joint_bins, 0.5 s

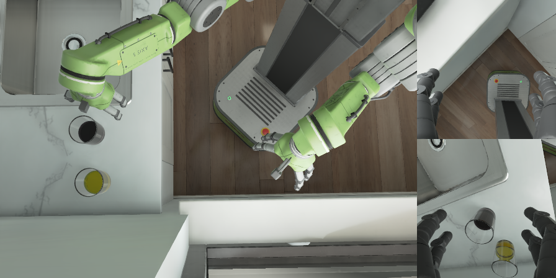R joints 3 4 93 21 118 139 6, 579 -262 174, 14 -16 -98, -39 90 -21, 110, tips 18 -64 148, 18 62 149, -18 62 149, -18 -62 149. L joints -6 -64 95 98 102 162 -161, 357 189 141, 20 6 -98, -1 -100 -6, 126, tips 18 74 147, 18 -74 147, -18 -74 147, -18 74 147. Torso joints 752. Camera 527 82 1016, -9 -8 -99, -70 72 1

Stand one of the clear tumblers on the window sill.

108 47 138 205 142 51 73 239 128 129 128 128 128 128 128 128 128 128 128 128 98 142 115 185 113 104 152 255 128 128 128 128 128 128 128 128 128 128 128 128 128
